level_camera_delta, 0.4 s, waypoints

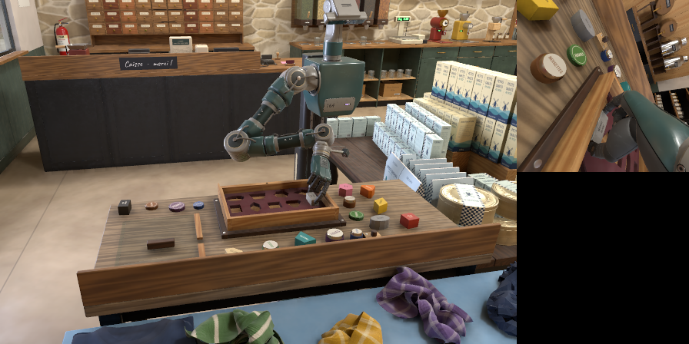R 198 655 1290, -40 91 -9, 21 0 -98, 36, tips 16 12 125, 16 82 125, 6 45 63, -10 42 56, -22 41 51. Base. Camera 699, 0 40 92, 100 -1 0

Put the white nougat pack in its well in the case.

R501497500500500500507t500494500i500506500m500500502r500500500l500500501 B500500500
